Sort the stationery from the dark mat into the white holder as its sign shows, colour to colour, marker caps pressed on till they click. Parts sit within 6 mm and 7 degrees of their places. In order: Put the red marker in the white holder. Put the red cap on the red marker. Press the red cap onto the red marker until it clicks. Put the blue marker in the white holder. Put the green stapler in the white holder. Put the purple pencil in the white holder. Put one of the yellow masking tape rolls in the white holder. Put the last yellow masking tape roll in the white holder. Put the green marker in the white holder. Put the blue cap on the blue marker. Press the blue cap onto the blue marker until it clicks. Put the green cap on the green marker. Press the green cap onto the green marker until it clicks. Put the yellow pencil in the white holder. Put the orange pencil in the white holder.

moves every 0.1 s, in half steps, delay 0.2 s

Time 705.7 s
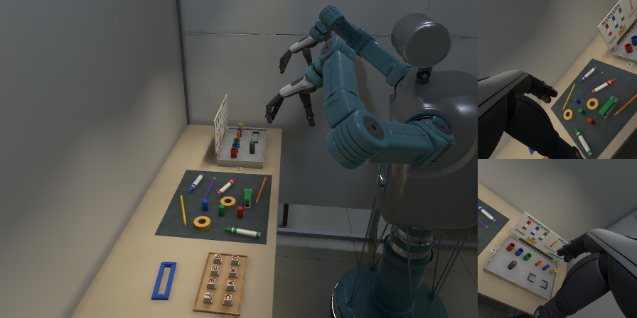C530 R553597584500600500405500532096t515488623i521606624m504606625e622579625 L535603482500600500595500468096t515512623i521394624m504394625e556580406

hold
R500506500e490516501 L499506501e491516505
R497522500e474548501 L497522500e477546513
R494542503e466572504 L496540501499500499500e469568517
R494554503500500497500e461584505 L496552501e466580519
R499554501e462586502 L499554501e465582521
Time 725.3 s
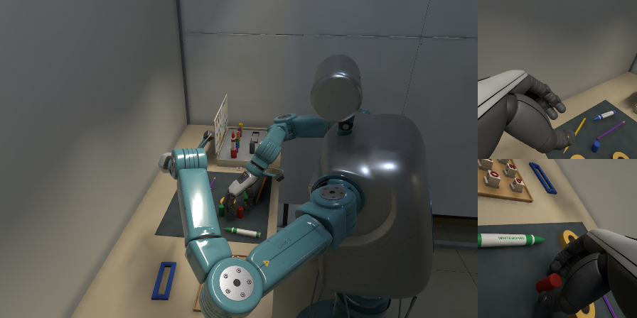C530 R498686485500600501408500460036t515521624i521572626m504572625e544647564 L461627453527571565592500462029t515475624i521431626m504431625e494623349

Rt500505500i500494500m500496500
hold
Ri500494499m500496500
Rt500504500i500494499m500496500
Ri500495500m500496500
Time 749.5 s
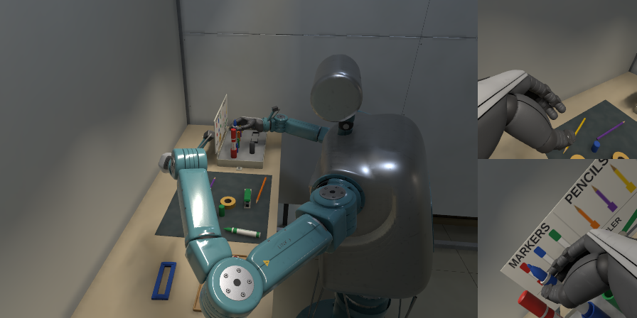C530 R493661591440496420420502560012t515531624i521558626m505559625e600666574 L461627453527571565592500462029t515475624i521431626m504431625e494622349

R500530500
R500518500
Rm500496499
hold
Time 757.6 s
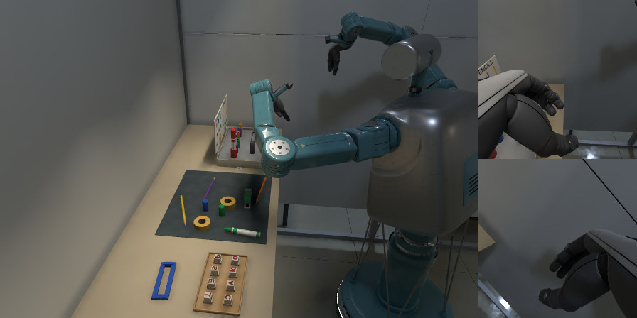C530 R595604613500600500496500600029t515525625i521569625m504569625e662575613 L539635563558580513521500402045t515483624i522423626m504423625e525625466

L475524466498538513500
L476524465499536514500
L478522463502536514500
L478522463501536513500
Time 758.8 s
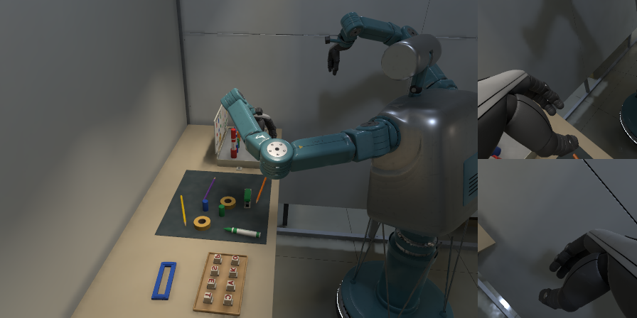C530 R595604613500600500496500600029t515525625i521569625m504569625e662575613 L523650538529594481444500417045t515483624i522423626m504423625e524628469

L478526461508536509500
L477526462508536509500
L477524462508536509500
L478524463510538508500
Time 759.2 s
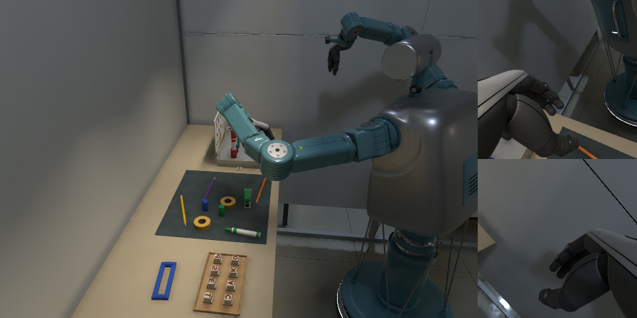C530 R595604613500600500496500600029t515525625i521569625m504569625e662575613 L518656530518597481425501434045t515483624i522423626m504423625e524629468

L478526461511538506500
L478526461511536506500
L478526461511536506500
L477528462511536506500
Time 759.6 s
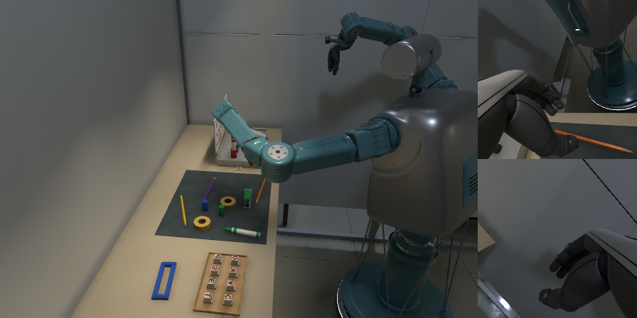C530 R595604613500600500496500600029t515525625i521569625m504569625e662575613 L513661522508599485410501457045t515483624i522423626m504423625e525629466

L477530462511536503500
L478528463513536502500e504492486
L478530463513536502500e504486486
L479532468513536502500e503490489
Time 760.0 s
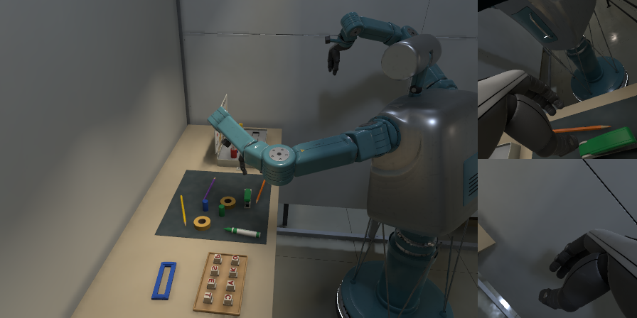C530 R595604613500600500496500600029t515525625i521569625m504569625e662575613 L508668514502600492402501482045t515483624i522423626m504423625e526629464

L483534472511534501500e502496493
L490524482507522502500
hold
L500500500500502500500
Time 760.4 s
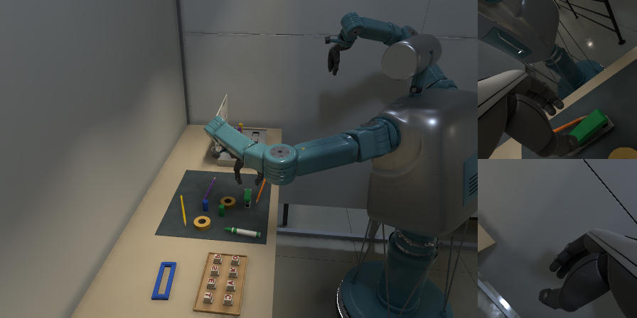C530 R595604613500600500496500600029t515525625i521569625m504569625e662576613 L505674508500600500400500504045t515483624i522423626m504423625e526628462

hold
hold
L500522500
L499542499
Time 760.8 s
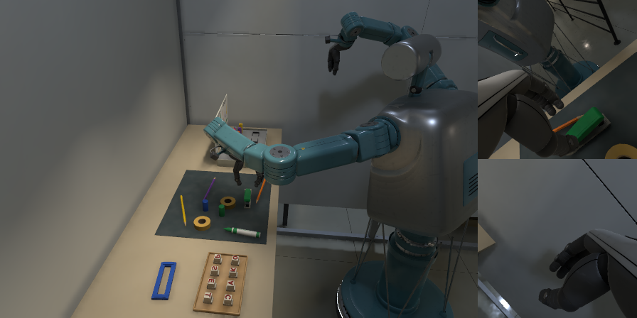C530 R595604613500600500496500600029t515525625i521569625m504569625e662576613 L505674508500600500400500505045t515483624i522423626m504423625e526628462

L497548500
L497542500501500501500
L500534500
L501524499
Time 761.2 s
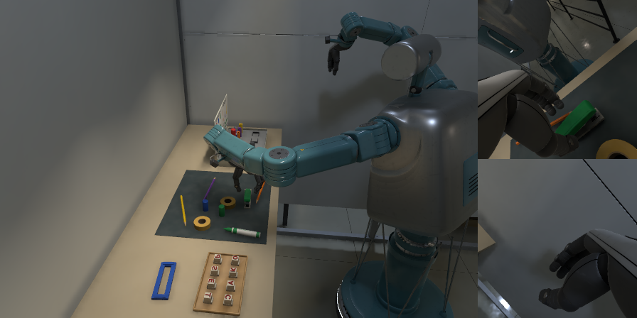C530 R595604613500600500496500600029t515525625i521569625m504569625e662576613 L504683508500600500400500505045t515483624i522423626m504423625e526630462

L500514500
hold
hold
hold
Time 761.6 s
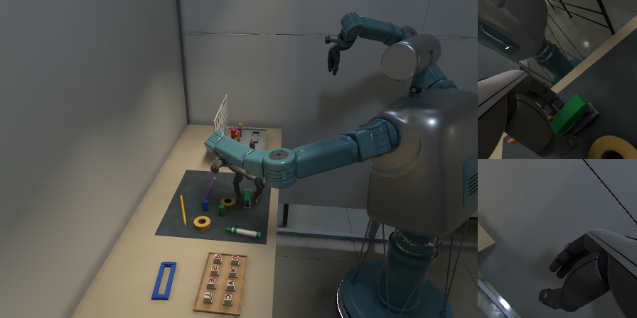C530 R595604613500600500496500600029t515525625i521569625m504569625e662576613 L504686508500600500400500505045t515483624i522423626m504423625e526631462

Lt500494500i500506500m500505500
hold
Li500506500m500505500
Lt500496500i500506500m500505500
Lt500496500i500506500m500505500
Lt500496500i500506500m500505500
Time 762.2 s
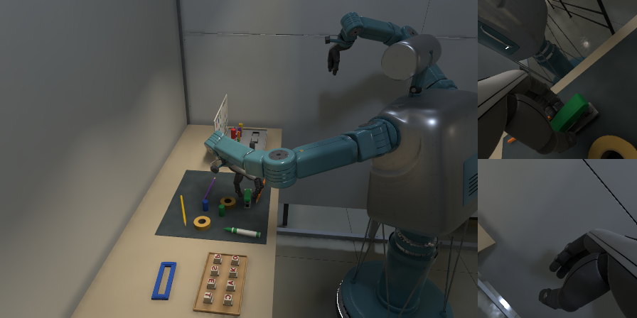C530 R595604613500600500496500600029t515525625i521569625m504569625e662576613 L504686508500600500400500505033t515477624i521430626m504428625e526631462

Lt500496500i500506500m500505500
Lt500496500m500505500
Lt500495500i500500499m500505500
Lt499500500m500505500
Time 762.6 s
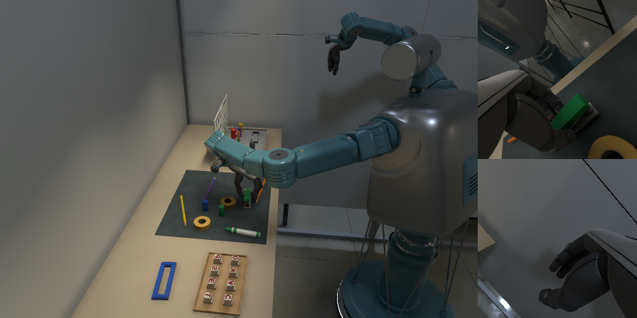C530 R595604613500600500496500600029t515525625i521569625m504569625e662576613 L504686508500600500400500505022t515473625i522436626m504435625e526631462

Lt500496499i499505499m500501500
Lt501489497i499511498m501503498
Lt502481494i499514496m501505497
Lt502479493i499514495m500506497
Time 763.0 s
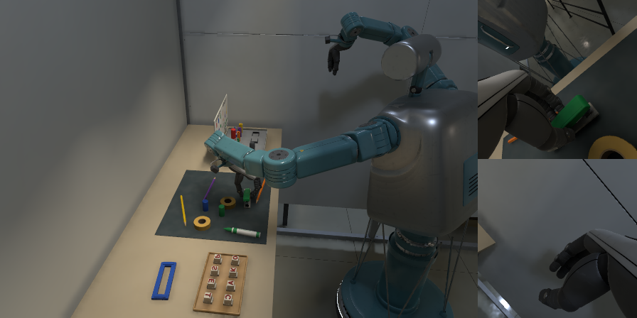C530 R595604613500600500496500600029t515525625i521569625m504569625e662576613 L504686508500600500400500505020t515472625i521437625m504437626e526631462

hold
Lm500506498
Li500514495
hold
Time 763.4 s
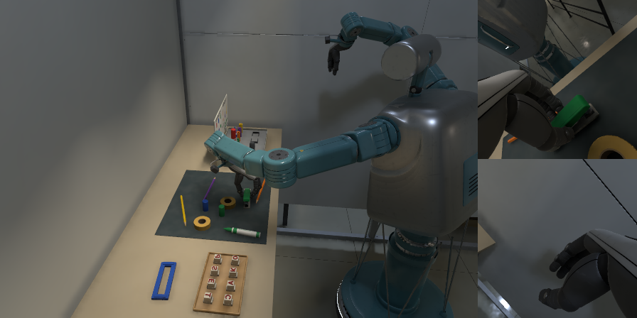C530 R595604613500600500496500600029t515525625i521569625m504569625e662576613 L504686508500600500400500505018t515471624i521438626m504438625e526631462

hold
L500486500
L501470501500496500500
L502458511500484500500
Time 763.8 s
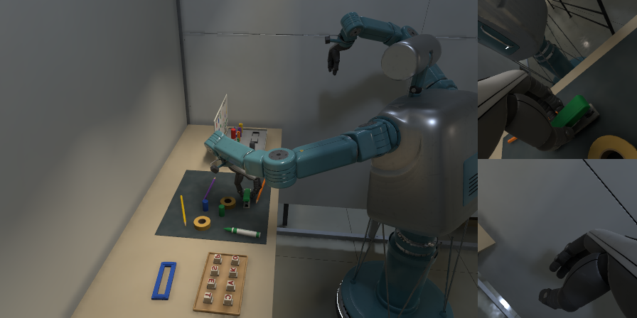C530 R595604613500600500496500600029t515525625i521569625m504569625e662576613 L504686508500600500400500505018t515471624i522438626m504437625e526631462

L501454526500468500500
L505452547500452500500
L508452566500442500500
L509456576501438499500
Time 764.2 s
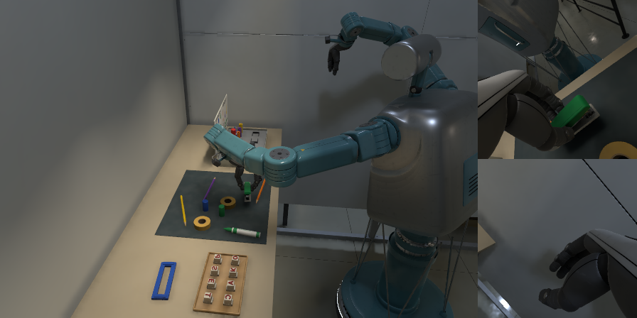C530 R595604613500600500496500600029t515525625i521569625m504569625e662576613 L504677512499600500401499489018t515471624i522438626m504437625e526629462

L508462581501436499500
L508468584500436500500
L508472587500436500500e498492507
L508476587503436500500
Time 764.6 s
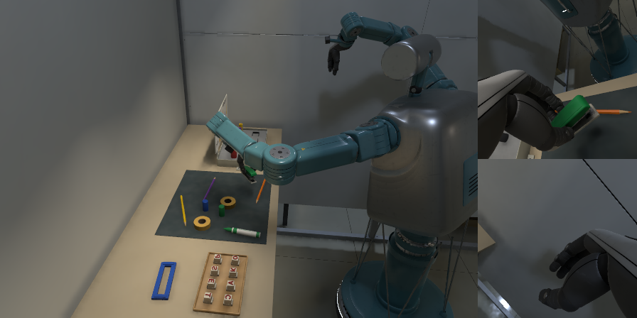C530 R595604613500600500496500600029t515525625i521569625m504569625e662576613 L506669528500600500416500446018t515471624i522438626m504437625e526628464

L508480587503434500500
L510486588501434499500
L510488588500436500500
L508490590501436501500
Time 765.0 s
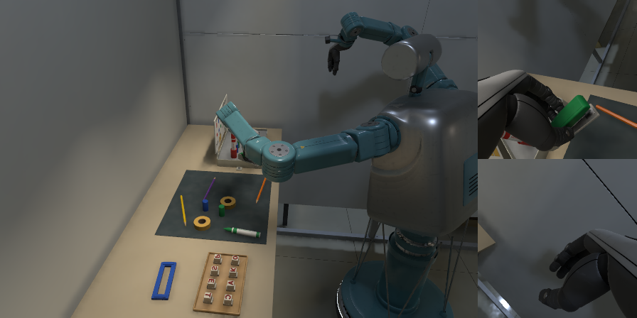C530 R595604613500600500496500600029t515525625i521569625m504569625e662575613 L508664546500600500449500414018t515470624i522438626m504437625e525627466

L508492590501436501500
L509496591501436501500
L509498591501436501500e491494562
L509500591501434501500
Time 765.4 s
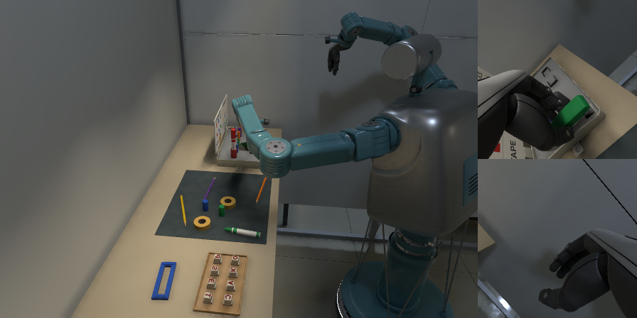C530 R595604613500600500496500600029t515525625i521569625m504569625e662575613 L509661565500600500493500400018t515470624i522438626m504437625e523628476

L508502590501434501500
L508508590501436501500
L508510590501436501500
L508512590500434503500t503481494i499515495
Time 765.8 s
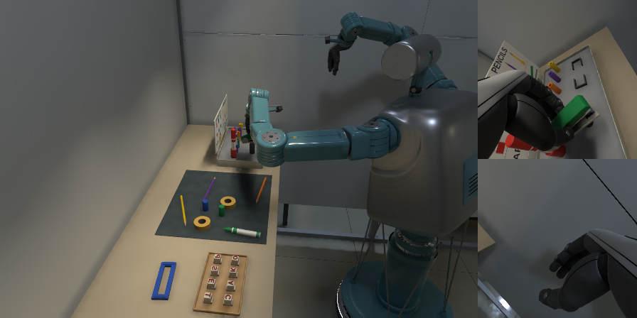C530 R595604613500600500496500600029t515525625i521569625m504569625e662575613 L511662584500600500539500408018t515470624i522438626m504437625e522627493

L508516590500434503500
L507522588500434503500
L507524585499436501500
L507528580499440501500
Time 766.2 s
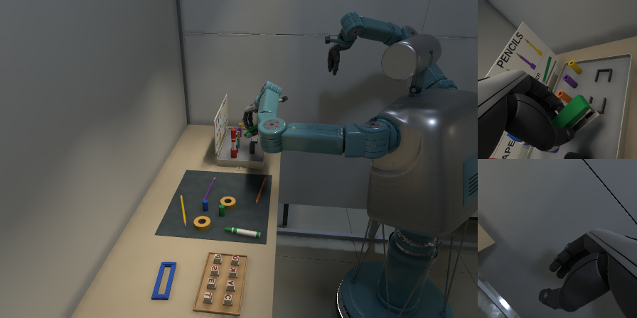C530 R595604613500600500496500600029t515525625i521569625m504569625e662575613 L513664603500600501577500436018t516471624i522439626m504437625e528628518

L506530573500444503500
L505534557500452503500
L504532540500460503500
L502522520500476503500
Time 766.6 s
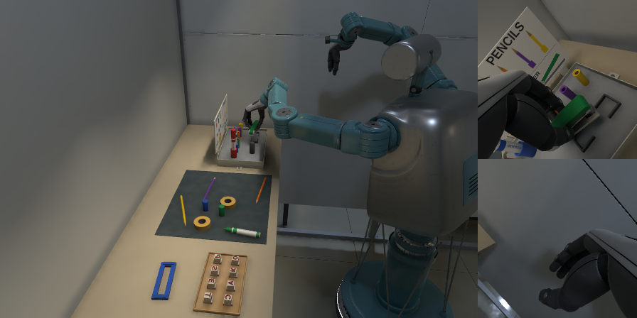C530 R595604613500600500496500600029t515525625i521569625m504569625e662575613 L514670620500600501596500473018t516471624i522439626m504437625e545628541

hold
hold
hold
hold
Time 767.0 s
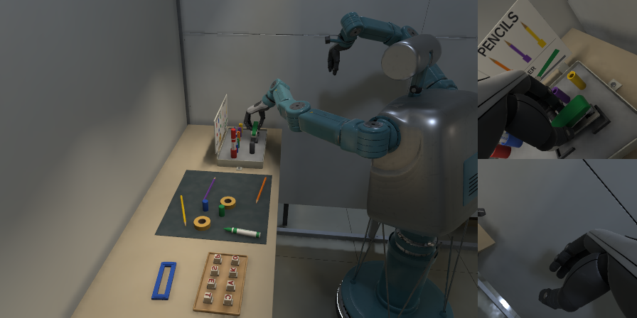C530 R595604613500600500496500600029t515525625i521569625m504569625e662575613 L514674624499600501599501487018t516471624i522439626m504437625e552628547

hold
hold
L499500499
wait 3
L501506499500498500500
L503512500
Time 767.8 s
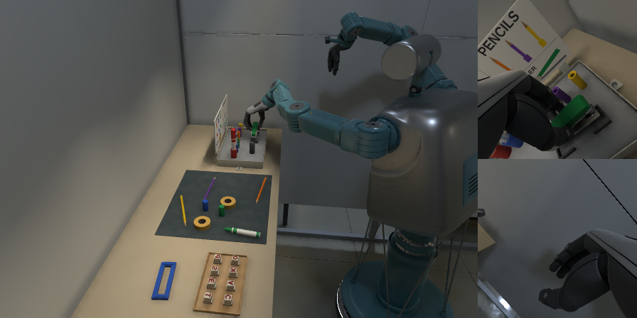C530 R595604613500600500496500600029t515525625i521569625m504569625e662575613 L514674623499600500599501487018t516471624i522439626m504437625e551628547

L503516500501498501500
L501514501
L500508500
hold
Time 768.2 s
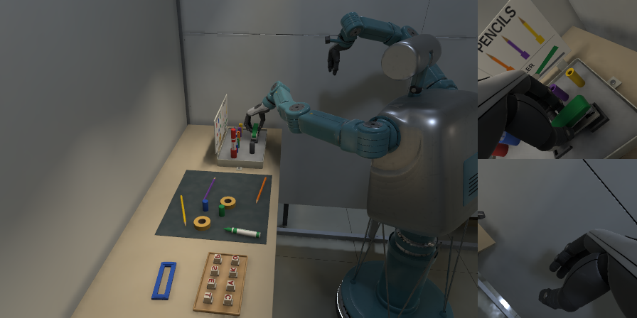C530 R595604613500600500496500600029t515525625i521569625m504569625e662575613 L515677623498600501599502488018t516471624i522439626m504437625e552630547

hold
L499504499
L499510499501500499500
L500514500
L500516500
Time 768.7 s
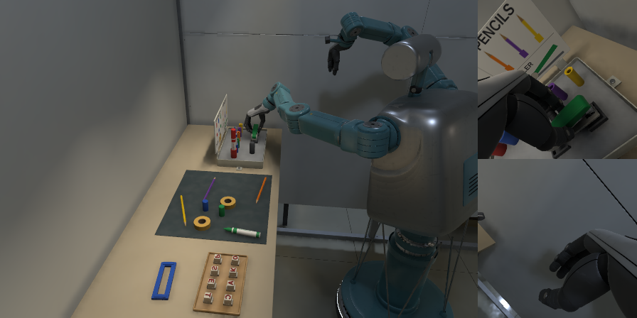C530 R595604613500600500496500600029t515525625i521569625m504569625e662575613 L514677623498600501599502488018t516471624i522439626m504437625e551630547

Lt503481494i498516494
hold
hold
hold
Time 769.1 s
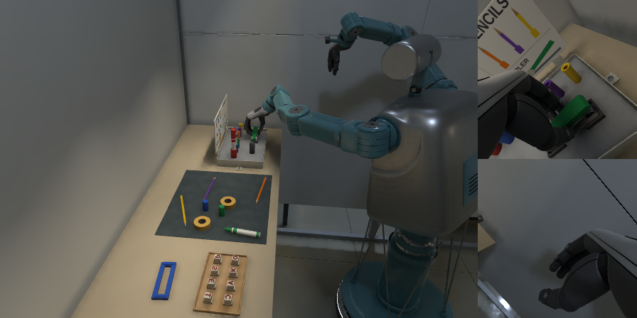C530 R595604613500600500496500600029t515525625i521569625m504569625e662575613 L514680623499600502599501488018t516471624i521438626m504438625e551631547

Lt501490498i500508498m500503499
Lt499500500i501500500m500500501
L500498500t500501500i500499500m500499500
Lt500501500i500498500m500498500
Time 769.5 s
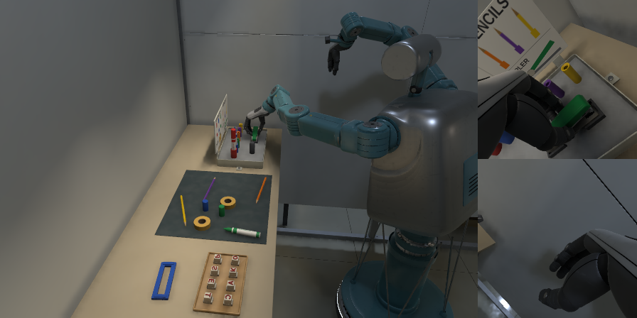C530 R595604613500600500496500600029t515525625i521569625m504569625e662575613 L514680623499600502599501488019t516471624i522438626m504438625e551631546

L501490501t500502499m500498499e500488500
L500480500t500502500i500498500m500497500
L499464496t500508500i500491500m500492500
L496452487i499490499m500491500
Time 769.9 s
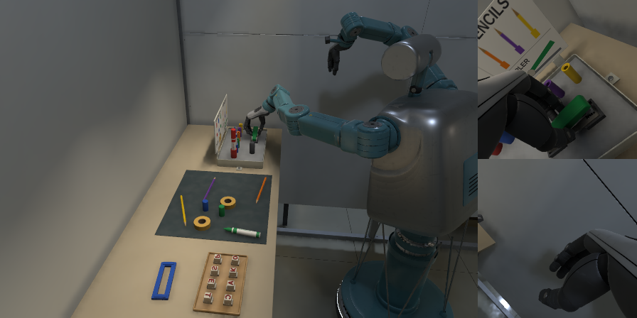C530 R595604613500600500496500600029t515525625i521569625m504569625e662575613 L515678623499600502599501488023t515474624i522436626m504435625e551629546

L490438468500502500500t500505500
L482428447
L477430429499502499500i500499500
L476436422499502499500e437474427
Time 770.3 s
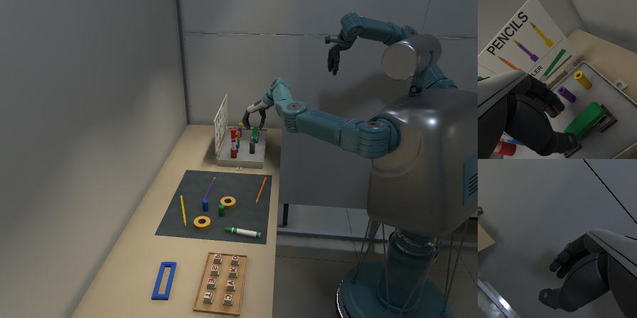C530 R595604613500600500496500600029t515525625i521569625m504569625e662575613 L513667619499600502599502488039t515480624i521426625m504426625e543625540

L473444416499502499500
L472450409499502499500
L471454408499502499500
L471460405
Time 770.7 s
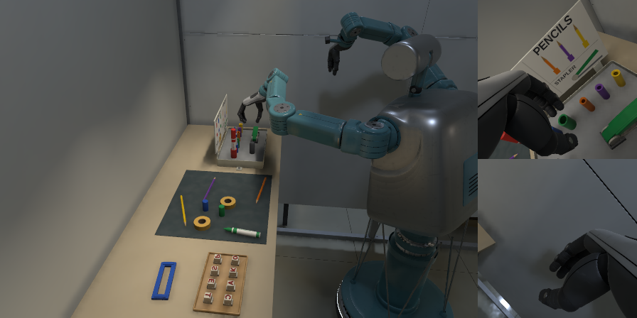C530 R595604613500600500496500600029t515525625i521569625m504569625e662576613 L508654602499600502599501486040t515481624i521426625m504426625e531621523

L470468404497502500500
L470472404499502499500
L468478402499502499500e479492408
L468484402499502499500e485492406
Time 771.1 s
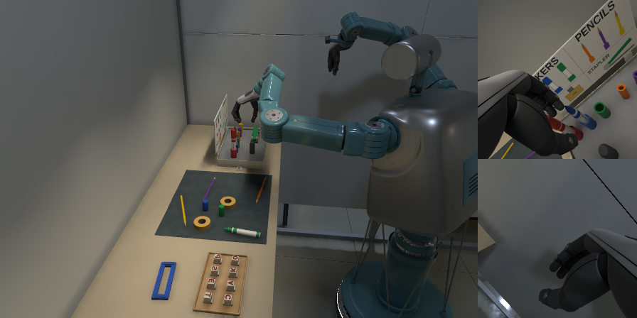C530 R595604613500600500496500600029t515525625i521569625m504569625e662576613 L502646582499600501599501485040t515481624i521426625m504426625e524620505

L468490399499502499500e491498403
L470498401499502499500e497502404
L471506408
L476508422
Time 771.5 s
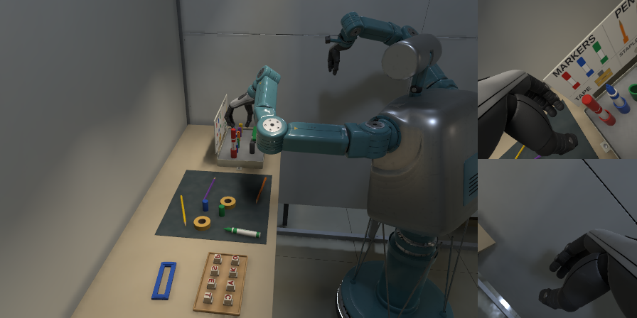C530 R595604613500600500496500600029t515525625i521569625m504569625e662575613 L496643560500600501599501483040t515481624i521426625m504426625e522620484

L485506454
hold
L500502500
L500500500
